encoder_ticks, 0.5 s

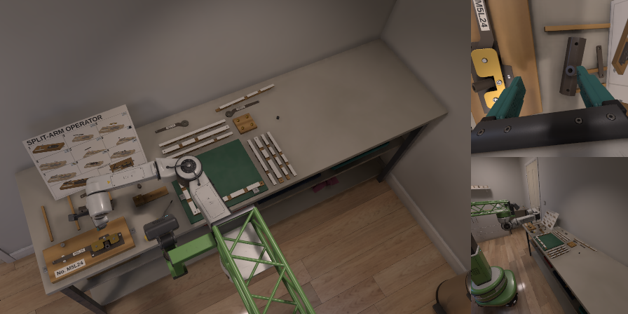R joints 2 95 -90 85 -101 75 -12, 784 405 954, 29 23 -93, 94 9 32, 81. Torso joints 347. Base. Camera 33 221 2460, 44 -25 -86, -45 -89 4
2070,3124,1019,3010,898,2899,1907,81,347,0,0,2048

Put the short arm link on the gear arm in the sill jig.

2058,3129,1002,3019,740,2892,2317,94,347,0,0,2048
